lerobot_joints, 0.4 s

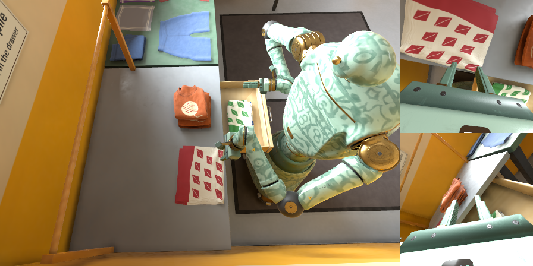R joints 8 66 -93 137 -18 -142 32, 246 -337 881, 90 -39 -18, -41 -64 -65, 39. L joints 68 16 -74 103 82 -114 101, 489 7 901, 35 -8 -93, -25 -97 0, 44. Torso joints 311. Base. Camera 674 317 1896, -10 -40 -91, -96 27 -1
{"right_j1.pos": 8.0, "right_j2.pos": 66.4, "right_j3.pos": -92.8, "right_j4.pos": 136.6, "right_j5.pos": -18.0, "right_j6.pos": -141.8, "right_j7.pos": 31.9, "right_grip.pos": 35, "left_j1.pos": 68.1, "left_j2.pos": 16.0, "left_j3.pos": -74.1, "left_j4.pos": 103.0, "left_j5.pos": 81.5, "left_j6.pos": -114.1, "left_j7.pos": 100.7, "left_grip.pos": 40, "t1.pos": 311.1, "forward.pos": 0.0, "left.pos": 0.0, "turn_left.pos": 0.0}

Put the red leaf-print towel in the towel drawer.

{"right_j1.pos": 19.5, "right_j2.pos": 64.4, "right_j3.pos": -87.8, "right_j4.pos": 138.6, "right_j5.pos": -6.3, "right_j6.pos": -141.7, "right_j7.pos": 10.6, "right_grip.pos": 35, "left_j1.pos": 68.1, "left_j2.pos": 16.0, "left_j3.pos": -74.0, "left_j4.pos": 102.9, "left_j5.pos": 81.4, "left_j6.pos": -114.0, "left_j7.pos": 100.6, "left_grip.pos": 40, "t1.pos": 311.3, "forward.pos": 0.1, "left.pos": 0.0, "turn_left.pos": 0.0}
